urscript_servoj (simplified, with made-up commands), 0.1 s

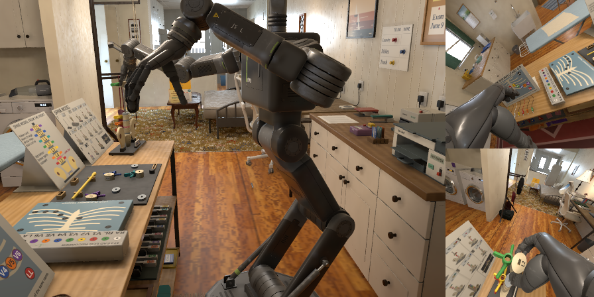R joints 67 50 -4 40 -6 -81 76, 455 -784 1115, 36 -13 -92, -34 -94 0, 37, tips 16 20 124, 24 70 125, 6 73 125, -10 43 55, -22 42 51. L joints 71 70 -45 114 71 -91 36, 419 349 1173, -1 3 -100, -100 0 1, 96, tips 15 12 123, 21 -106 124, 4 -106 125, -13 -107 122, -28 -104 102. Torso joints 367. Base. Camera 522 1195 1297, -28 -92 -27, -96 29 -2
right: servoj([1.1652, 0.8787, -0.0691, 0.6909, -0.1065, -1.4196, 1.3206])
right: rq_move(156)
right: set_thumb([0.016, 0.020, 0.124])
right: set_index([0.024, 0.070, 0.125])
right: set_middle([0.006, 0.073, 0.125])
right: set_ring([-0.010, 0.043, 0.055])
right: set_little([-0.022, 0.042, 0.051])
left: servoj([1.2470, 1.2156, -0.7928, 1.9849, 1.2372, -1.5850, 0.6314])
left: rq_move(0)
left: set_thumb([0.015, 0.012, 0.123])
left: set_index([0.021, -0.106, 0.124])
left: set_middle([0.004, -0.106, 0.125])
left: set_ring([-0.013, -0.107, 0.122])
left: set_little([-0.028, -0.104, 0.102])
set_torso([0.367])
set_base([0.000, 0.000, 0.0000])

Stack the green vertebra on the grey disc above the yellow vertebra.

right: servoj([1.1261, 0.8781, -0.0546, 0.7045, -0.0986, -1.4078, 1.3328])
right: rq_move(196)
right: set_thumb([0.017, 0.038, 0.120])
right: set_index([0.022, 0.063, 0.123])
right: set_middle([0.006, 0.063, 0.122])
right: set_ring([-0.011, 0.043, 0.056])
set_base([0.000, 0.000, 0.0002])
